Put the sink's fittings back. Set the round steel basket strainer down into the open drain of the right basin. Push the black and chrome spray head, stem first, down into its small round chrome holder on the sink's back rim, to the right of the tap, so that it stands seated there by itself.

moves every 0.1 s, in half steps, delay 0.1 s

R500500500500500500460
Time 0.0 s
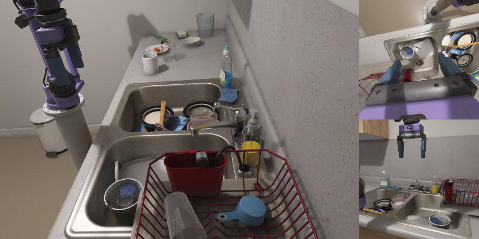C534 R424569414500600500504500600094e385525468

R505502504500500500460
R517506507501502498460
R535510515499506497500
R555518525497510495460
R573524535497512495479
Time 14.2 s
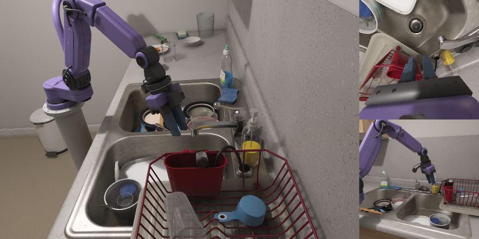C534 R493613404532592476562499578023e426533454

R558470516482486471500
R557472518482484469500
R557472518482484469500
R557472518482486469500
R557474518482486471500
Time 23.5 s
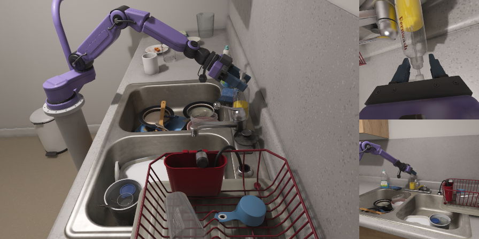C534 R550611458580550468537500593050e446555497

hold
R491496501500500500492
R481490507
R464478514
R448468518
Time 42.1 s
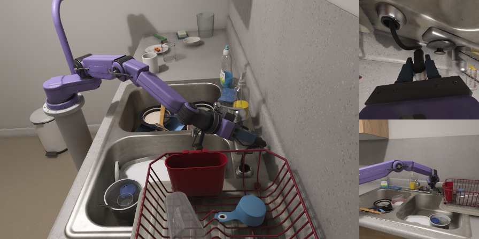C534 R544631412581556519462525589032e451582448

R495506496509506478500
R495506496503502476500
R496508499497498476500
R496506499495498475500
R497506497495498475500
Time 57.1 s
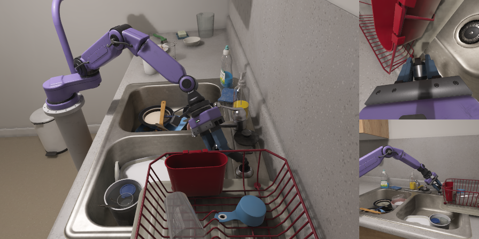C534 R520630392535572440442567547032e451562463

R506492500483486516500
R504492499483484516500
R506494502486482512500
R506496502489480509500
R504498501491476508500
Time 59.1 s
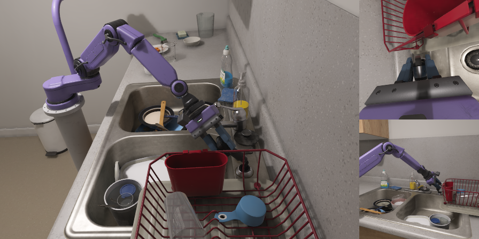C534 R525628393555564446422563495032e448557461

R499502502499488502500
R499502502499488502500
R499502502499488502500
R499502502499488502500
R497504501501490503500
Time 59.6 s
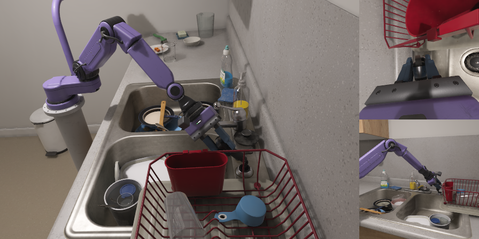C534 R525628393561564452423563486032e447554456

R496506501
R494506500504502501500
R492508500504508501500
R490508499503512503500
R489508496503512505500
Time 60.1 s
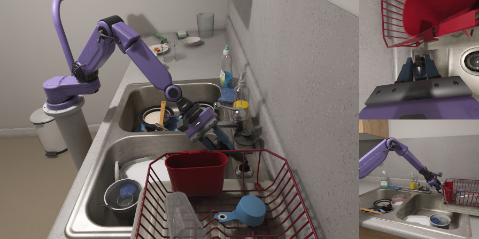C534 R524629393561564454424564488032e446552453

R489508495503512505500
R489508495501512504500
R491508495501508504500
hold
hold
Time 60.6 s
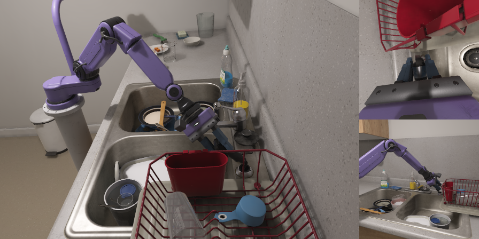C534 R523629393558565451424564496033e447554456

R494506498498502506500
hold
hold
R495504496498500506500
R495504496496498507500
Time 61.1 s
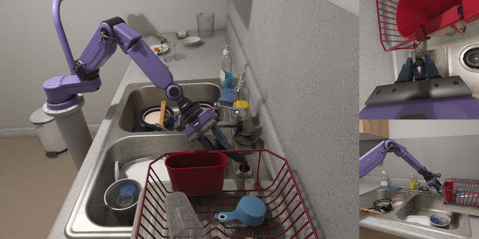C534 R523629393558565451424564496032e447554456

R495504494494496506500
R495504494492494506500
R495502494492494506500
R496502492492494506500
R498502493492494506500
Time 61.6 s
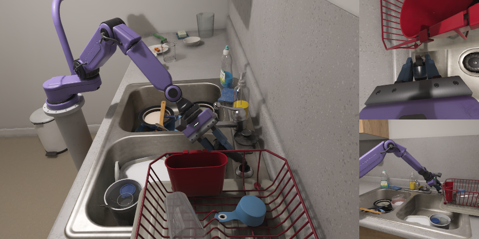C534 R523629392560563451423563488032e446555457

R496502492492496506500
R496502492492496506500
R496502492492494506500
R496500492490494505500
R496500492490496505500
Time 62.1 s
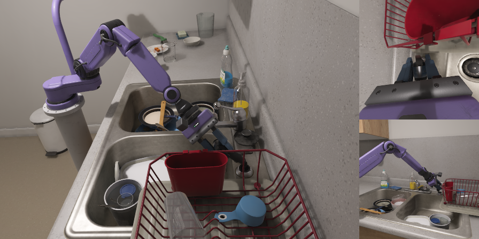C534 R523629392562561451424561479032e446556457

R496500492492496506500
R496500492492496506500
R496502492
hold
R495502494497500503500
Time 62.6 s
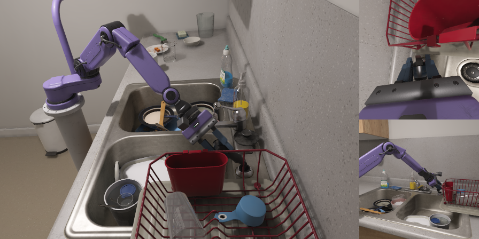C534 R523628391564559451424559472032e445558458

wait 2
R495502494
hold
R495502494499506504500
R495502496498508506500
R497502497498510506500
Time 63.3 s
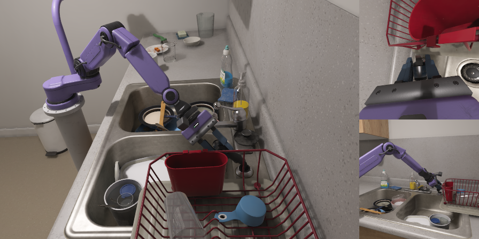C534 R523629391564559451424559473032e445558458

R497502497498512506500
R497502497498512506500
R497502497498512506500
R496504499498512506500
R496504499496514505500
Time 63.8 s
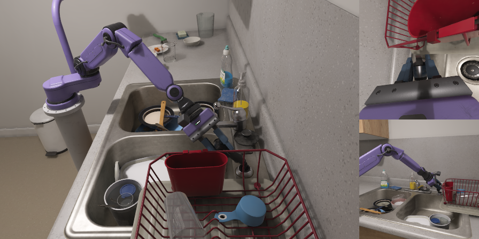C534 R523628392558560446421558479032e446560461

R497504497496514505500
R497504497498512506500e503524516
R497504497498512506500e504522514
R496504499498512506500
R498504499498512506500
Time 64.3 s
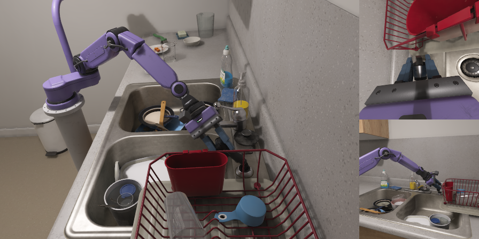C534 R524628393552561440419557487033e447565466

R498504499498512506500
R496506499500512506500
R497506497500514506500
R497506497498514506500
R498506499498510506500
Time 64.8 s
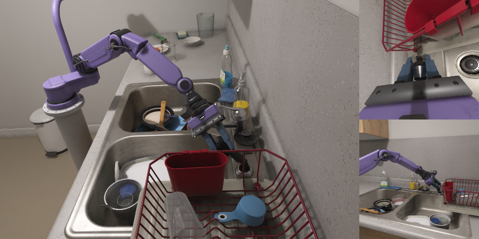C534 R524628393545562435417555495033e449567468

R498506499499508504500
hold
hold
hold
R499506497503500505500
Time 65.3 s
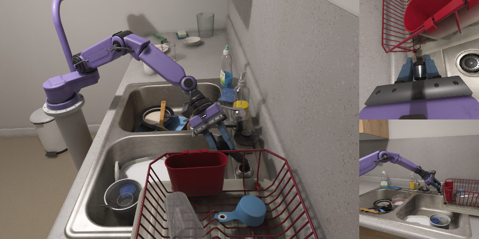C534 R524628394541561433416555499032e450569469

R502508501505500504500
R505508506510498503500
R507508511511496504500
R510510516512494502500
R511510518512492502500
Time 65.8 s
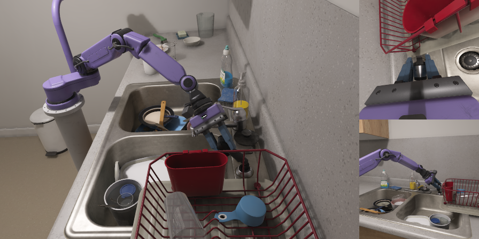C534 R524628394542565437416555502033e450566467

R509510518510494503500
hold
hold
hold
R508508509505496506500
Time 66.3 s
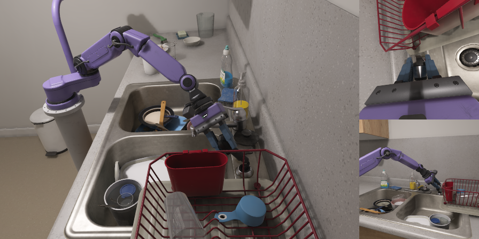C534 R525628395543567440417555502033e450564466

R512504508504496508500
R517500507503496511500
R519498506503498511500
R520496504503498511500
R520494504503498509500
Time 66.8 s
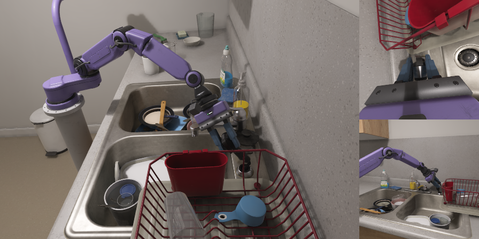C534 R527627395538571441413549503033e453564465

R516496503502498507500
hold
hold
hold
R499504502503500497500
R494506498504500493500
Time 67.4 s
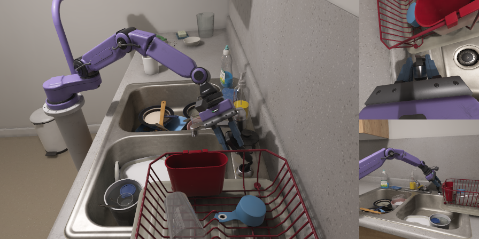C534 R529626395535573442411545502033e455565463

R490508497505500491500
R487508496505502489500
R483510495505502489500
R481512492505502489500
R481512492507502490500
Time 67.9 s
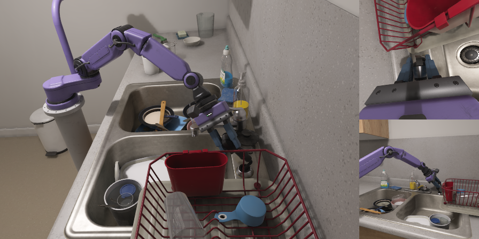C534 R527627394543571445416554505033e452562463

R481512494507504490500
R483512495505504489500
R483510493505502491500
R482510490501502498500
R484508491495502503500
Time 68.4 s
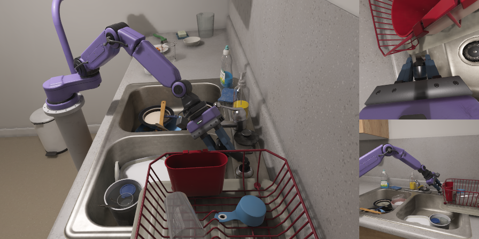C534 R523630393550569448424564510033e448559461

R489506495494502505500
hold
hold
R497502497
hold
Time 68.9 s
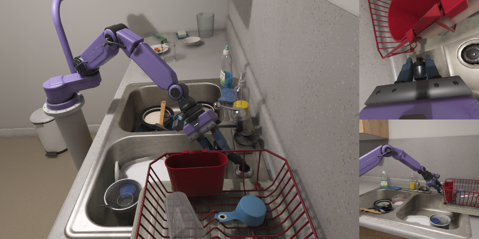C534 R521631392550567446424564509033e447561462

hold
R497504497498502506500
R495504496
R491506495496502507500
R490508493496504507500
R494506494498504508500
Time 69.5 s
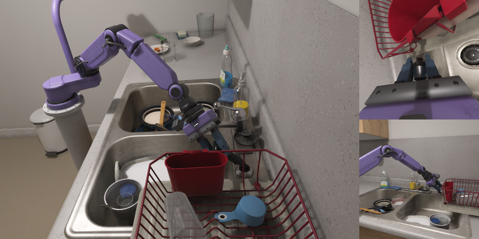C534 R521631391549567445423563508033e447562462

hold
hold
hold
R496502499498502508500
R499500497499502510500
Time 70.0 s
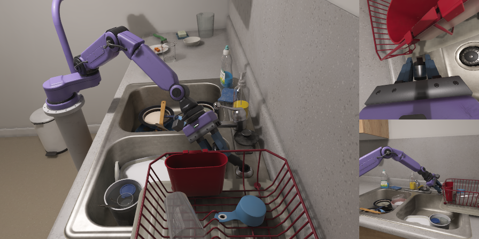C534 R520632391547567443422562509033e447563462

R501498498500504513500
R501496498500504515500
R501496498499504516500
R501498498499504516500
R503498497499504516500
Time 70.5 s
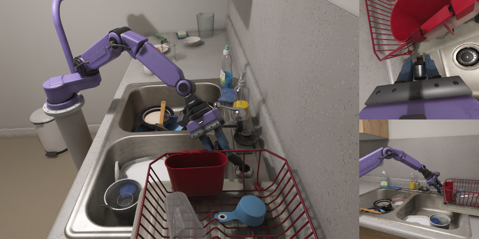C534 R521631391539571442417555511033e450564462

R503498497500504515500
R503498497500504515500
R503498497497504516500
R504498499497504516500
R504498499500504515500
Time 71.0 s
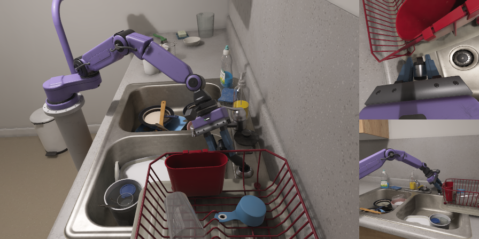C534 R523630390529575440412545514033e453566462

R505498497498504514500
R505498497496504513500
R506500500496502513500
R507500498496502513500
R507500498494504513500
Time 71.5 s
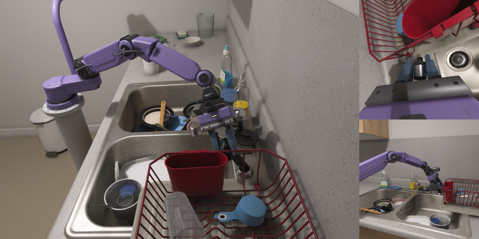C534 R524629390520576438408536516033e457570461

R507502498494504513500
R508502500494502513500
R508502500495502511500
hold
R504504499499500504500
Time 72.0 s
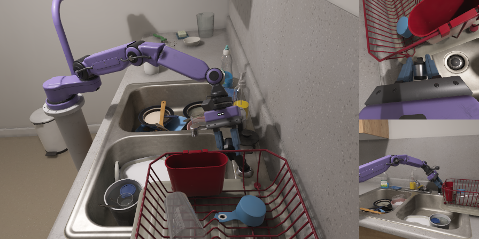C534 R526628390511575435406528517032e462575460

hold
hold
hold
R504504501497498503500
R506504502496494505500
R508504500496492505500
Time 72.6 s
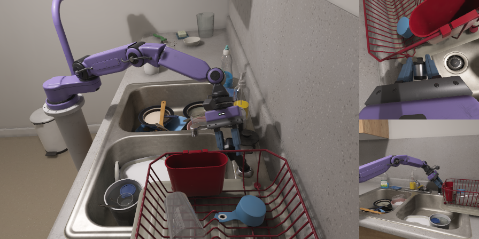C534 R526628389510575434405527516032e462576459

R508504500496490507500
R508504500496490507500
R508506500496490507500
R508506500497488510500
R508506500497490510500e503512503
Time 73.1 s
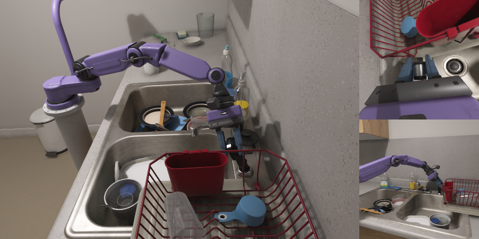C534 R528627389512573433403523507032e462576459

R508506502496490507500e503512505
R506508502495490509500
R508508502495490509500
R508508500497490510500
R508508500497488510500
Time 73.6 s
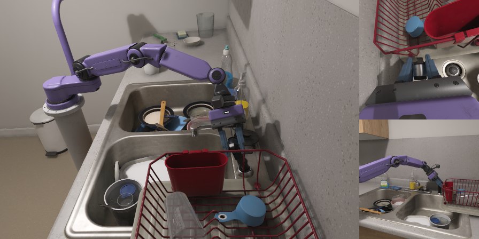C534 R529627389514571431401517498032e463577460

R506510502495488509500
R506510502495490509500
R506510502495490509500
R506510502497490510500
R506512502497490510500
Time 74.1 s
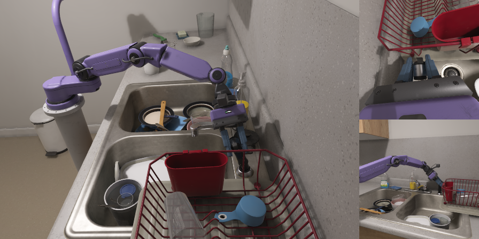C534 R531626389516570430401511488032e463576460

R508512502496488511500
R508512502495488511500
R505514504495490511500
R505514504497490510500
R506516502497490510500
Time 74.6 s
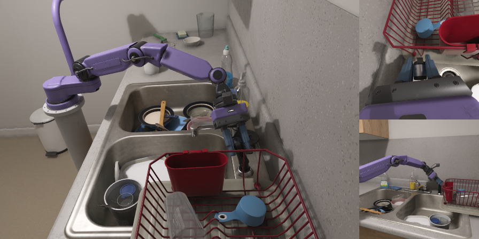C534 R533626389519568429402505479032e463576460

R506516502496488511500
R505516504496488511500
R505518504496490511500
R505518504496490511500
R505520504496488511500
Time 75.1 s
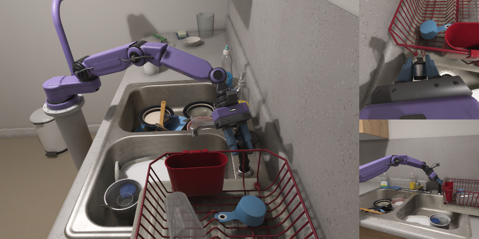C534 R534625389521567429405499470032e463575460

R505520504497488510500
R505520504499488510500
R505522504499486510500
R503522503500486508500
R503524505501488509500
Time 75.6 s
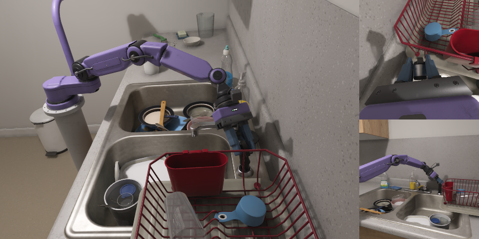C534 R536625389525566430408493460032e463574459

R503526505501488511500
R505526506501486511500
R503528505501486511500
R503528505501488511500
R504530508500488513500
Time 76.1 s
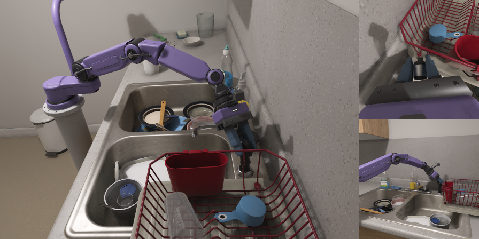C534 R537625389531567433414490451033e462572458

R504530508500486513500
R502532507501486511500
R503532505501488511500
R503534505503488511500
R503536505503486511500
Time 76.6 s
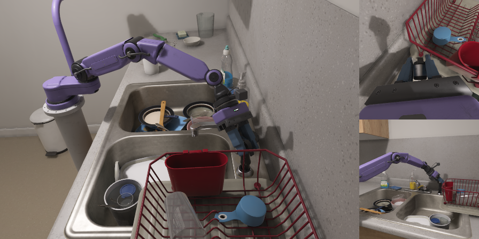C534 R539625389534568435420485442033e461571457

R502536507503488511500
R500536506501492509500
hold
hold
R494536505503500505500
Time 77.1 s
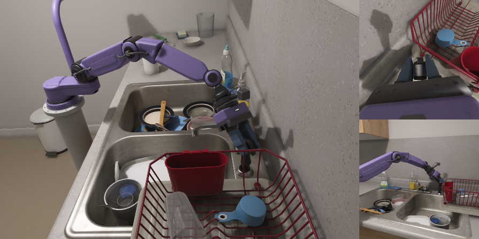C534 R539625389537569438424484437033e461570456

R491536503503504503500
R484536503504508501500
R478536504504510501500
R476536503504510501500
R478534504503510503500
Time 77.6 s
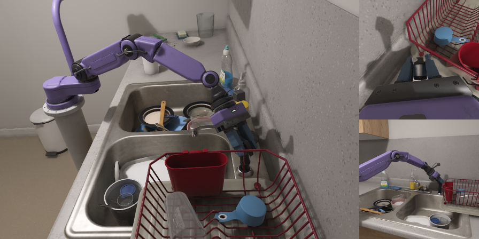C534 R538625389538567437421489440033e459568457

R480534502
hold
R487532502
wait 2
R491536503
R491542503501500517500
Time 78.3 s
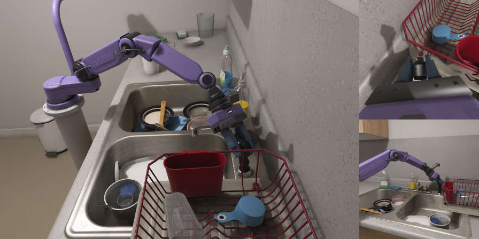C534 R536625389539566436418493444033e459567458

R492544504
R492546504
hold
hold
R490542505500504513500
R488538505501506511500
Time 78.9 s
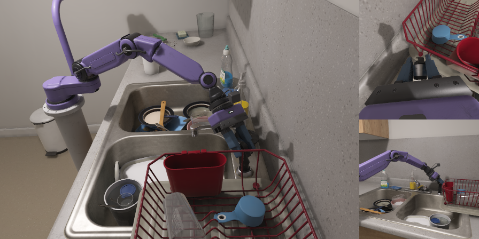C534 R536626389538567436418492443033e459568458

R484530503501508509500
R482522503501510509500
R483510501502510507500e504512508
R483504501502510507500e502508507
R485502500
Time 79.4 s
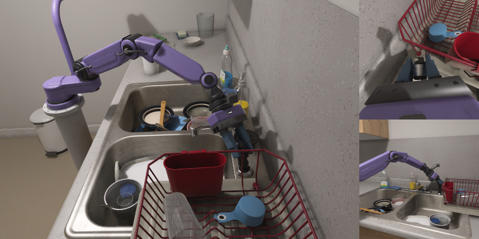C534 R535626389534566433414494450033e459569460

R485502500
R485502500499502510500
hold
R488502498
hold
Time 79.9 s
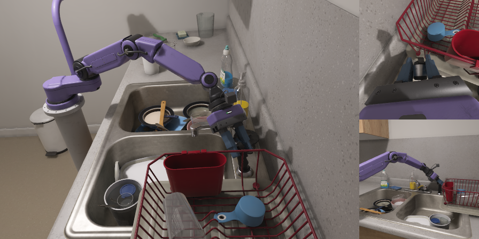C534 R534626389533565432412494452033e459570460

hold
R490504499500500513500
R494508500499498516500
R500516500500494519500
R504524501500492521500
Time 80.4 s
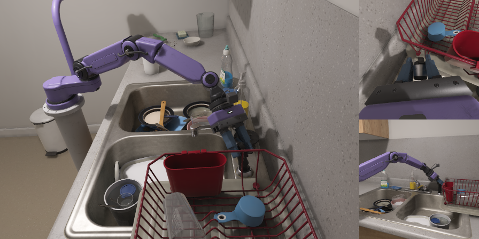C534 R535626389532566432413492451033e460570460

R507536504500492521500
R508544509498492518500
R503526503498494512500
R499522504501496509500
hold
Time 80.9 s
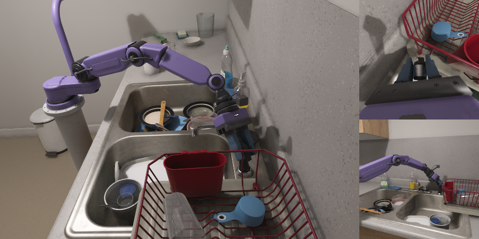C534 R537630389529569434417483446033e463575458

R497520503
hold
hold
hold
hold
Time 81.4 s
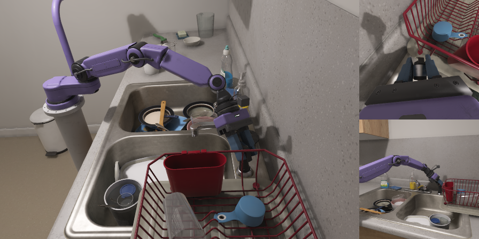C534 R538630389529569434418482445033e463575457

hold
hold
hold
R496522501
R497526501
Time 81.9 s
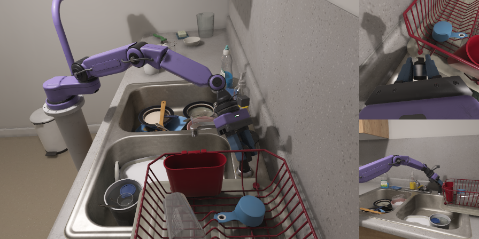C534 R538630389529569434418482445033e463575457

R497528501501500503500
R496528499
R496530499
R494528498
R494520498
R494512498499500502500
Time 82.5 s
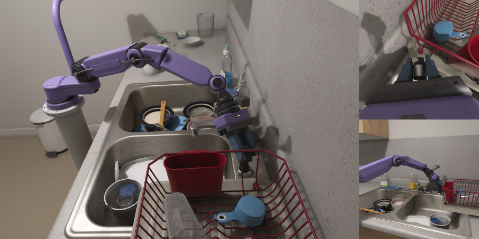C534 R538631389529569434418482445033e463576457

R494504498
R496500499499500502500
R497498497
hold
hold
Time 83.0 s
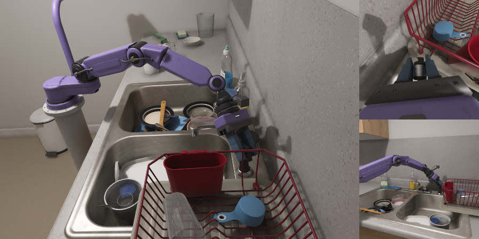C534 R538631389530569434419482445033e463575458

R500500500500500500500
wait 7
R500500500500500500513
hold
hold
hold
hold
hold
hold
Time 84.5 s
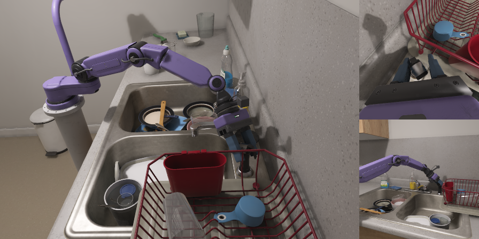C534 R538631389530569434419482445046e463575457

hold
R494498506500500500508
R489496515
R483492526
R479484535498498499500
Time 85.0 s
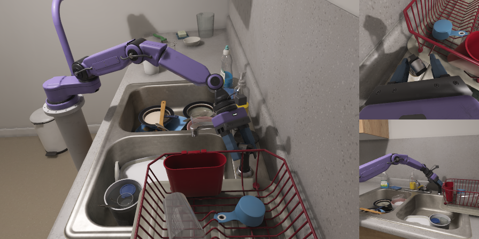C534 R536630392530569434419482445054e462573459

R475468540497496497500
R471452546496492492500
R475440553496488486500
R480436563495484484500
R489444576495482484500
